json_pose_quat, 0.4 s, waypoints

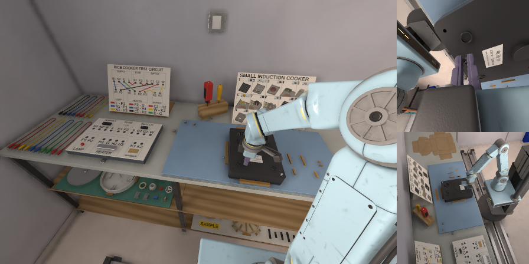R 424 69 104, 0 1 -100, 98 -18 0, 8. Base. Camera 23 198 599, 74 12 -67, 16 -99 0
{"arm": {"position": [0.424, 0.069, 0.104], "rotation": [0.004, -0.769, -0.639, -0.001], "gripper": 0.008}, "base": [0.000, 0.000, 0.000]}

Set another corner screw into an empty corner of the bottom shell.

{"arm": {"position": [0.431, 0.047, 0.089], "rotation": [0.002, -0.864, -0.503, -0.001], "gripper": 0.001}}
